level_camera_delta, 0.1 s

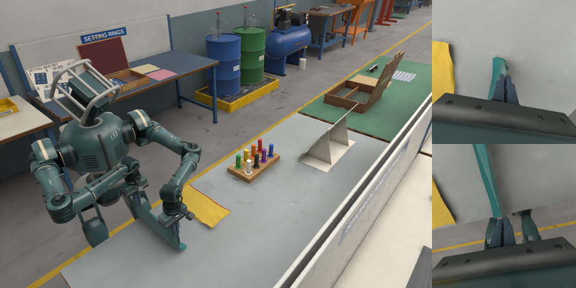R -384 946 992, -2 100 -2, -68 -3 -73, 2. L -191 946 817, -1 100 1, -69 0 -73, 2. Base. Camera 1889, -2 54 84, 100 3 0

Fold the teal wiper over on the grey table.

R490513490500500500498 L490513489500500500498 B500500500
